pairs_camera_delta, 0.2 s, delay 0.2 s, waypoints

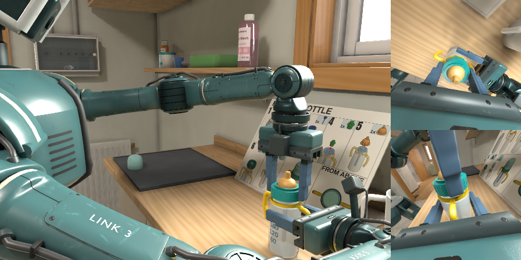R 179 163 617, -50 -7 86, 86 -11 49, 59. L 180 116 607, 1 98 18, 69 13 -72, 58. Base. Camera 1244, 0 -98 -19

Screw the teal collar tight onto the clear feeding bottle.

R: position x=+1 y=+0 z=+0 rotation rx=+0.6 ry=+0.0 rz=+0.3 grip=-13 | L: position x=+0 y=+2 z=+0 rotation rx=+0.3 ry=+52.4 rz=+9.6 grip=-14 | base forward=-1 left=+0 turn_left=+0.0
